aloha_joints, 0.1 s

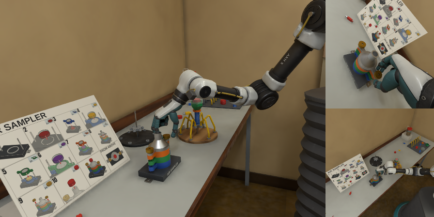R joints 9 32 102 18 -75 24, 483 -421 110, 0 -1 -100, 95 -30 0, 31, tips 15 24 124, 24 70 126, 6 70 125, -10 40 65, -21 40 59. Torso joints 401. Base. Camera 796 371 461, -35 -90 -28, -92 38 -7
[0.154, 0.556, 1.779, 0.313, -1.301, 0.413, 0.32, 0.015, 0.024, 0.124, 0.024, 0.070, 0.126, 0.006, 0.070, 0.125, -0.010, 0.040, 0.065, -0.021, 0.040, 0.059, 0.401, 0.000, 0.000, 0.000]

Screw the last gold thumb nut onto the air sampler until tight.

[0.134, 0.629, 1.785, 0.481, -1.242, 0.277, 0.18, 0.015, 0.031, 0.124, 0.024, 0.064, 0.125, 0.006, 0.066, 0.125, -0.010, 0.040, 0.066, -0.021, 0.040, 0.059, 0.401, 0.000, 0.000, 0.000]
